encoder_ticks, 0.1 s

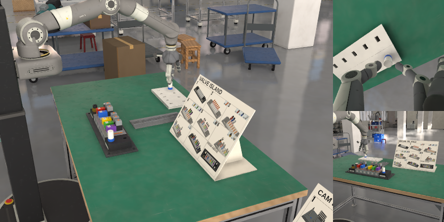R joints -4 70 -6 52 -12 69 -71, 790 9 79, -1 0 -100, 64 77 -1, 36, tips 0 -31 176, 30 125 157, 0 29 178, -30 125 157. Torso joints 866. Base. Camera -180 -1741 809, 43 80 -42, 88 -47 0
2007,2843,1975,2639,1910,2837,1235,36,0,-31,176,30,125,157,0,29,178,-30,125,157,866,0,0,2048

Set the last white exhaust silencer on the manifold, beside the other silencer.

2008,2853,1976,2636,1913,2826,1239,21,0,-21,176,30,124,157,0,24,178,-30,125,157,866,0,0,2048
